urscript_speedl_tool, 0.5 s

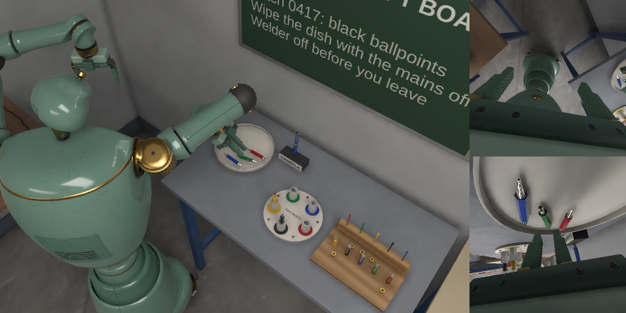R -8 1262 1002, 65 70 -29, 40 0 92, 20. L -495 965 1087, 0 100 0, 100 0 0, 110. Base. Camera 2166, -2 79 61, 100 3 0

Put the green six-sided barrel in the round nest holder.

speedl(in_tool([0.002, 0.001, 0.001, 0.00, 0.02, -0.01]), a=5) # right
rq_move(209) # right
speedl(in_tool([0.000, 0.000, 0.000, 0.00, 0.00, 0.00]), a=5) # left
rq_move(0) # left
set_base([0.000, 0.000, 0.000])
